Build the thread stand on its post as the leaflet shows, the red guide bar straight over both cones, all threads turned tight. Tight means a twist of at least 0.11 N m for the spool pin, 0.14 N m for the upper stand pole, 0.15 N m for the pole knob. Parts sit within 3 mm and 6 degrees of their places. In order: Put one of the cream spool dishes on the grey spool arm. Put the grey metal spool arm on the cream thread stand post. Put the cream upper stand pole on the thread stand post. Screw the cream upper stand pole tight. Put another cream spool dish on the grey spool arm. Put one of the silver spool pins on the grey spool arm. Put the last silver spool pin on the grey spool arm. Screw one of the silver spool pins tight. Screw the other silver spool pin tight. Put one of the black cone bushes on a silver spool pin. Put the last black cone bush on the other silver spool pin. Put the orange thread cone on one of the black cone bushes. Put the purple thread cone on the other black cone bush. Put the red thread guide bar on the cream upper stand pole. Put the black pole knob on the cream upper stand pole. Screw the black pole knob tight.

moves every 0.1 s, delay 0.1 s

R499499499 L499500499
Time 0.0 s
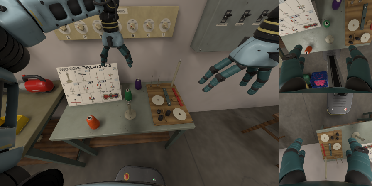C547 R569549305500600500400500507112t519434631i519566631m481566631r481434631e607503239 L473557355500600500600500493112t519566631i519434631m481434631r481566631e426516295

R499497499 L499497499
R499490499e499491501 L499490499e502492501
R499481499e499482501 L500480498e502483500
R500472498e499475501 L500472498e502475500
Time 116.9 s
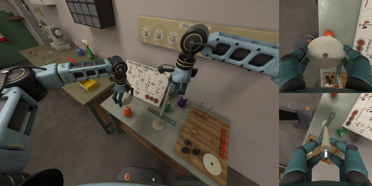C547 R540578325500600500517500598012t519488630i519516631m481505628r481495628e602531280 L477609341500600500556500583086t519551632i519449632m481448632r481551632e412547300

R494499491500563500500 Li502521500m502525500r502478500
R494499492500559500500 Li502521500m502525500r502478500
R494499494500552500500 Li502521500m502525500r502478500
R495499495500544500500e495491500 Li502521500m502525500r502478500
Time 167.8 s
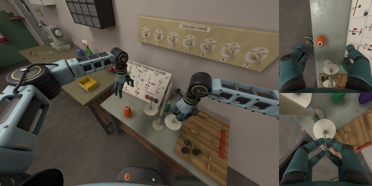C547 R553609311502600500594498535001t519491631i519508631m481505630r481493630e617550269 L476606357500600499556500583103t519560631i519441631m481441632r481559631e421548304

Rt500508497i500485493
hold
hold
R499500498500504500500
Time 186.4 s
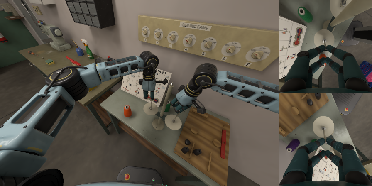C547 R550602319490599507404492472000t518492630i519508631m481505630r481495630e617549268 L515603339509599493475496403000t519509630i519493630m481495630r481505630e441552307

R507500497496546503500 L503499504505546496500
R503499497498524501500 L500499502503524498500
R500499498499508500500 L497499501501508499500
Lt500488494i500519489
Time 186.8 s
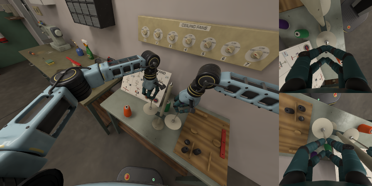C547 R552602319490599508406488531000t518493630i519509631m481505630r481495630e617550267 L517603341510599493424503435000t519506629i519498629m481495630r481505630e443553307

Li500519488
hold
L498500499500500500500
hold
hold
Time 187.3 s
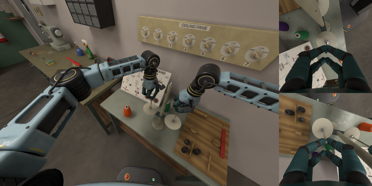C547 R552603319490599508406488533000t518493630i519509631m481505630r481495630e617550268 L517603341510599493423504437000t519505629i519497629m481495630r481505630e443553307

Rt500514493i500473484
L499499499500500500500
hold
Rr500521486 L498499499i500519488
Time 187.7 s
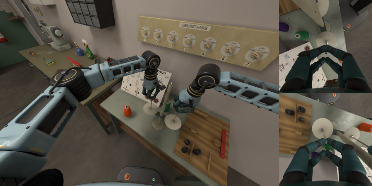C547 R553603319490599508406488532000t518493630i519509631m481505630r481495630e617550267 L517603340510599493422503437000t519505629i519497629m481495630r481505630e444553307

Rm500480487r500520486 Lt499489494i500518488m500521487
Rm500481487r500520487 Lt499490494r500479487
Rr500519487 L499499499500500500500i500517488m500520486r500480486
Ri500473483m500482487 Lt500492494i500516488
Rm500483488r500518488 Li500515489m500519487r500481487
Rr500517488 Lt500492494i500515489m500518487r500482487
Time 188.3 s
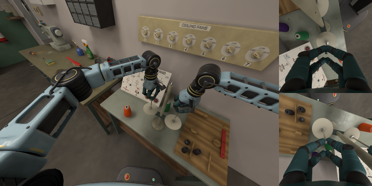C547 R553603319490599508406488532000t518493630i519508631m481505629r481495629e618550267 L517603340510599493422503437000t519506628i519497628m481495629r481505629e444553307

R498499499500499500500t500509496i500483491m500491494r500508494 L497499500500499500500t500494496i500511491m500516489r500484489
R498499499500498500500t500501500i500497499m500503500r500497500 L495499501500496500500t500501499i500502497m500506495r500494495
R497499499501492500500t500498500i500502500m500507501r500493501 L493499502500490501500t500511503i500487503m500491501r500509501
R496499499502482499500t500497500i500504500m500509501r500491501 L492499501499480501500t500516504i500480505m500484503r500516503
R493499500503469497500t500495499i500506499m500508501r500492501 L492499498497467502500t500516504i500479505
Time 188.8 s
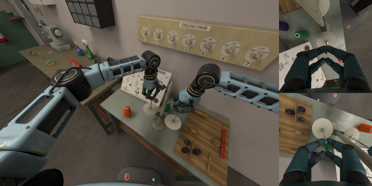C547 R552602319490599507405488529003t518491631i519510632m481508628r481492628e617550267 L517603341510599493425503434000t519509627i519496627m481493628r481506628e444553307

R491499499504452496500t501494500i500506499m500507501r500493501 L493499493495451503500t500507502i500488503m500490502r500510502
R489499498506439495500i500504500m500504502r500496502 L495499489494439504500t500500501i500497501m500497501r500503501
R489499496507432495500i500501500 L496498488493432505500t500497500i500502500m500501500r500499500
R489499494507430495500e497499505 L499498487493430505500t500497500i500504500
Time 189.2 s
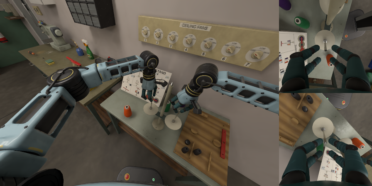C547 R550602319490599507402492481014t518485630i519516631m481516629r481484630e617550269 L515603339510599494466497406029t519522631i519478631m481480631r481520631e441552307

R490498492507429495500e498497503 L501498488493429505500t500497500m500502500r500498500
R492499490507429495500r500501500e498497502 L503498489493428505500i500503500m500502500r500498500
R494499489507429495500 L505499489493428505500t500498500
R497500488507429495500m500499500 L507498491493428505500i500502500
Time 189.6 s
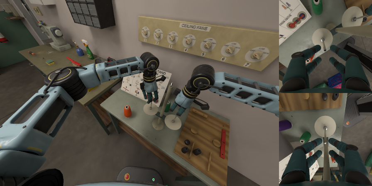C547 R547602317490599507440500420015t519485631i519516631m481517631r481483631e616550270 L515603336509599493537490408022t519519631i519481631m481481631r481518631e440552307

R499500487507429495500 L509498493493429505500t500499500m500501501
R501501488507429495500 L510498495493429505500t500499500r500499501
R503501488507429495500m500499500r500501500 L510498497493429505500t500499500i500501500m500501500r500499500
R505500490507429495500e505498491 L510498499493428505500m500501500
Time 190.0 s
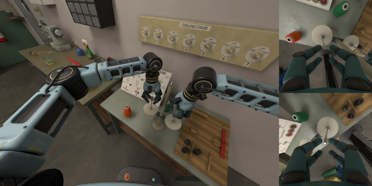C547 R547602313490599507530510405015t519485631i519516631m481516631r481483631e617551269 L518602333509599493597489478018t519517631i519483631m481483631r481517631e442551307

R507500491507429495500 L510498502494428505500t500499500i500501500m500501500r500499500
R509500493507429495500 L509499504494428505500i500501500m500501500r500499500
R510501495507429495500 L507499506494429505500
R510501498507429495500 L505499508493429505500
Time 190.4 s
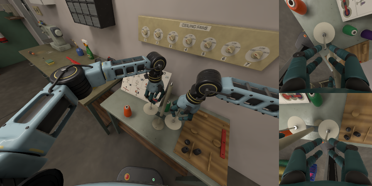C547 R549603310490599508591512461015t519485631i519516631m481516631r481484631e619550265 L522602334510599493580497560017t519516631i519484631m481484631r481516631e446550307

R510501501507429495500 L504499510493429505500
R510500503507429495500e502500493 L502500510493429505500
R509500505507429495500e502498496 L499500510494428505500
R507499506507429496500 L496501510494428505500
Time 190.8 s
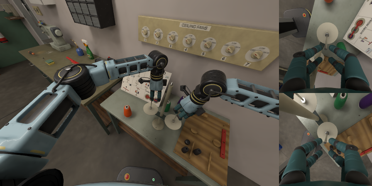C547 R553603311490599507590506543015t519485631i519516631m481516631r481484631e621551262 L524602338510599492509507599016t519516631i519484631m481484631r481516631e450549307

R505499508507429496500 L494500509494429505500
R503499509507429495500 L492501508493429505500
R501499510508429495500 L490500506493429505500
R499499510508429495500 L489501504493428505500
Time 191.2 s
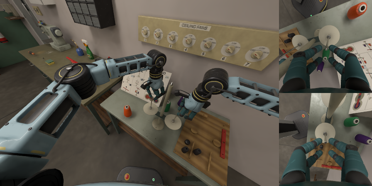C547 R555603313489599507528497596015t519485631i519516631m481516631r481484631e621551262 L523602341510599493431512571016t519516631i519484631m481484631r481516631e450548307

R497498510507429495500e496499510 L488501502493428505500
R496498508506438496500e495498510 L489501500494437504500
R496498505504459497500e495498507 L492500500496459502500
Re498499503 L496500499498481501500
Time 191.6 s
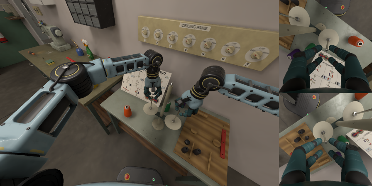C547 R555603317490599506449489585015t519485631i519516631m481516631r481484631e619552264 L519603342510599493401510496016t519516631i519484631m481484631r481516631e447547307

L498499499
hold
hold
Rt500502500i500497500m500497500r500503500 L497499500t500496500i500504500m500504500r500496500
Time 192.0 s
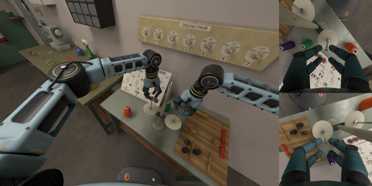C547 R555603318490599506435489575015t519485631i519516631m481516631r481484631e619551265 L518603342510599493403508479016t519516631i519484631m481484631r481516631e446547307

Rt500504500i500495500m500496500r500504500 Lt500495500i500505500m500505500r500495500
L497500500t500494500i500505500m500505500r500495500
Rt500504500i500495500m500496500r500504500 Lt500494500i500505500m500505500r500495500
Rt500504500i500495500m500496500r500504500 Lt500494500i500505500m500505500r500495500
